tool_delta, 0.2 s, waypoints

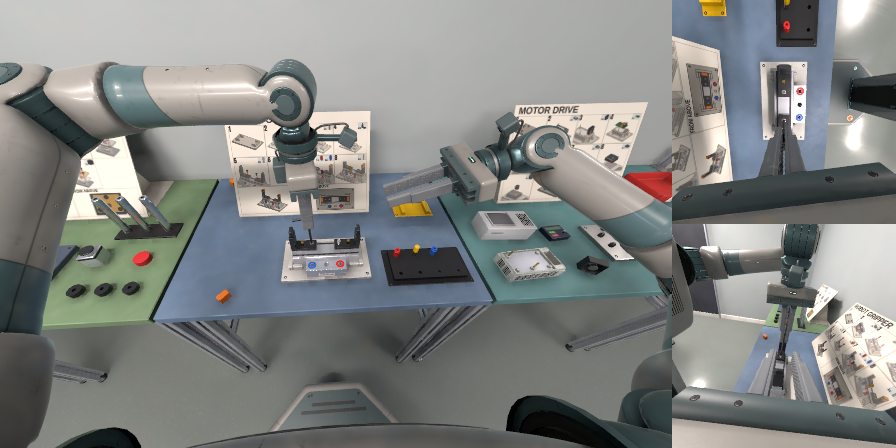R 113 297 353, -94 34 -5, -6 0 100, 28. L -64 367 342, 0 100 0, 20 0 -98, 5. Base. Camera 523, 0 74 67, 100 0 0

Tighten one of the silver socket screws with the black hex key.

R500500500 L500500501500500500499 B500500500
